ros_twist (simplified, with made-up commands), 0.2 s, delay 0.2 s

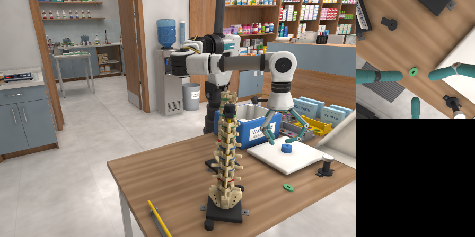R 678 -340 150, 8 0 -100, -4 100 -1, 48, tips 0 -30 168, 26 15 167, -26 15 167. Base. Camera 1113 -1048 566, -77 52 -36, 57 82 -3

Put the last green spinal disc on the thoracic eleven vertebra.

twist: {linear: {x: -0.007, y: 0.005, z: 0.008}, angular: {x: 0.01, y: 0.04, z: 0.00}}
gripper: {position: 0.048}
thumb: {thumb_x: 0.000, thumb_y: 0.000, thumb_z: 0.000}
index: {index_x: 0.000, index_y: 0.000, index_z: 0.000}
middle: {middle_x: 0.000, middle_y: 0.000, middle_z: 0.000}
cmd_vel: {linear: {x: 0.000, y: -0.001}, angular: {z: -0.01}}
